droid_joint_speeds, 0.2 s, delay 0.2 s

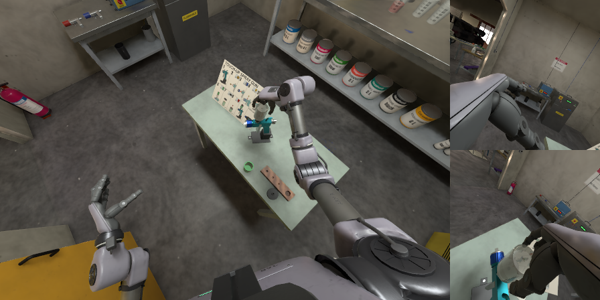R joints 30 20 88 41 -86 -33, 600 -339 331, 2 0 -100, 80 60 1, 49, tips 14 3 124, 24 89 126, 5 43 74, -11 40 66, -27 38 60. L joints -40 23 139 -36 -25 121, 383 286 451, 78 -52 -36, -61 -76 -22, 96, tips 15 12 123, 26 -105 124, 5 -106 125, -16 -106 122, -40 -102 103. Torso joints 711. Base. Head -18 69. Camera 213 -17 958, 34 -11 -93, -31 -95 0

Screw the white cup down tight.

[0.76, -0.17, -1.27, 0.00, -0.79, -1.82, 0.49, 0.000, 0.000, 0.000, 0.000, 0.000, 0.000, 0.000, 0.000, 0.000, 0.000, 0.000, 0.000, 0.000, 0.000, 0.000, -0.01, 0.01, 0.00, -0.03, 0.00, 0.04, 0.00, 0.000, 0.000, 0.000, 0.000, 0.000, 0.000, 0.000, 0.000, 0.000, 0.000, 0.000, 0.000, 0.000, 0.000, 0.000, 0.000, 0.000, 0.000, 0.00, 0.00, 0.00]
